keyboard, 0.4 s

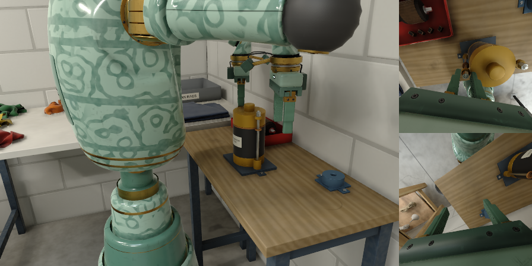R 186 233 694, -1 100 -1, 1 1 100, 80. L 128 260 1014, -1 100 0, -8 0 -100, 23. Base. Camera 1243, -2 34 94, 100 4 0

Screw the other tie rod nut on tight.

L> q16 x23
